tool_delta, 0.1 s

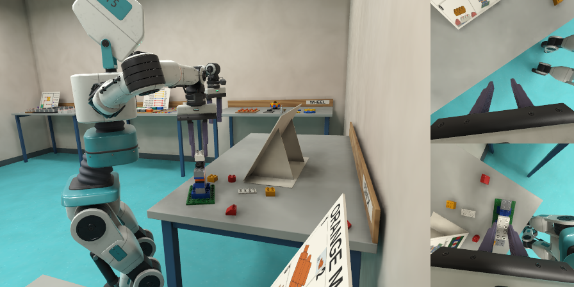R -66 254 979, 0 100 0, -100 0 0, 30. L -11 223 1516, 0 100 0, -74 0 -68, 48. Base. Camera 411, -1 22 97, 100 5 0

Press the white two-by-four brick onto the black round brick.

R500503509499500500490 L500500500 B500500500
